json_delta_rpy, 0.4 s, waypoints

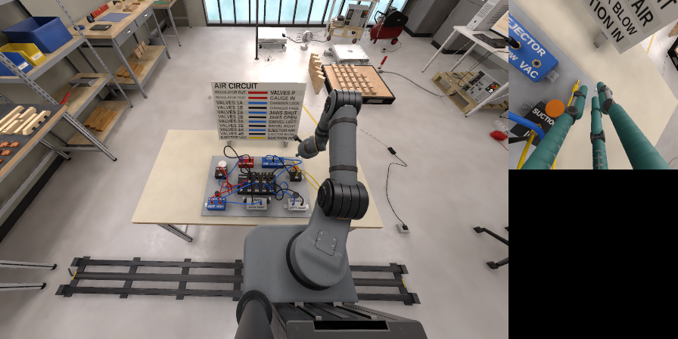R 659 -115 82, 48 0 -87, 87 -2 48, 24. Base. Head 0 57. Camera 10 169 911, 54 0 -84, 0 -100 0

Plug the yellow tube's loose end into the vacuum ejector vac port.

{"arm": {"position": {"x": -11.1, "y": 6.2, "z": -23.1}, "rotation": {"roll": 22.7, "pitch": -8.6, "yaw": 9.0}}}
